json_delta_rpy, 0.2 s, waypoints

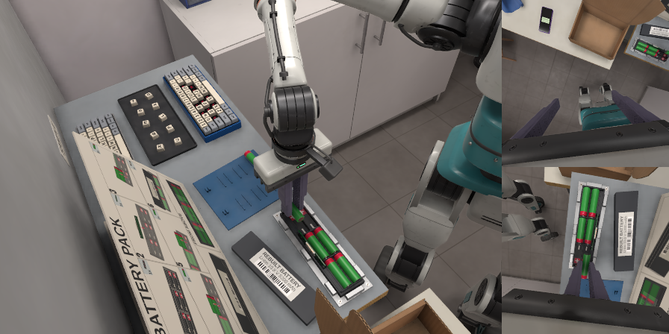R 371 -378 52, -1 -1 -100, 88 -48 0, 15. L 291 92 325, 0 0 -100, 0 -100 0, 128. Base. Camera 766 -168 719, -51 -39 -77, -52 85 -8

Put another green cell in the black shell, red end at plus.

{"right": {"position": {"x": 5.4, "y": 16.2, "z": -3.0}, "rotation": {"roll": 0.6, "pitch": -0.4, "yaw": 0.0}, "grip": 0.08}, "left": {"position": {"x": -0.2, "y": -0.1, "z": 0.2}, "rotation": {"roll": -0.1, "pitch": 0.1, "yaw": 0.0}}}
